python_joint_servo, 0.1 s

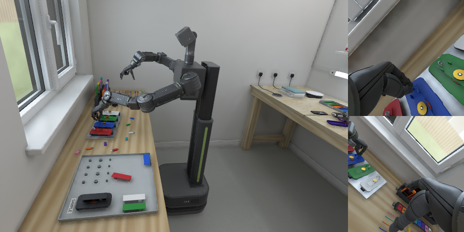R joints 102 73 -91 126 69 -75 56, 481 -267 1082, 0 -1 -100, 100 0 0, 81, tips 13 -11 103, 20 90 104, 5 89 105, -8 34 55, -18 33 50. L joints 66 15 -74 62 40 -58 44, 675 56 873, 0 0 -100, -99 13 0, 0, tips 13 -32 105, 19 -40 105, 5 -47 106, -8 -35 50, -18 -34 45. Torso joints 738. Base. Camera 416 1402 1525, -18 -89 -42, -98 17 8
right.servo_j([1.784, 1.267, -1.587, 2.198, 1.202, -1.307, 0.975])
right.gripper.move(0.081)
right.move_thumb(0.013, -0.011, 0.103)
right.move_index(0.020, 0.090, 0.104)
right.move_middle(0.005, 0.089, 0.105)
right.move_ring(-0.008, 0.034, 0.055)
right.move_little(-0.018, 0.033, 0.050)
left.servo_j([1.149, 0.267, -1.294, 1.077, 0.702, -1.007, 0.774])
left.gripper.move(0.000)
left.move_thumb(0.013, -0.032, 0.105)
left.move_index(0.019, -0.040, 0.105)
left.move_middle(0.005, -0.047, 0.106)
left.move_ring(-0.008, -0.035, 0.050)
left.move_little(-0.018, -0.034, 0.045)
torso.move(0.738)
base.move(0.000, 0.000, 0.000)

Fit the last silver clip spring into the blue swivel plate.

right.servo_j([1.783, 1.267, -1.588, 2.198, 1.200, -1.305, 0.976])
right.gripper.move(0.080)
left.servo_j([1.150, 0.261, -1.322, 1.058, 0.709, -0.981, 0.786])
left.move_thumb(0.012, -0.038, 0.102)
left.move_index(0.020, -0.042, 0.105)
left.move_middle(0.004, -0.041, 0.103)
left.move_ring(-0.008, -0.035, 0.051)
torso.move(0.739)
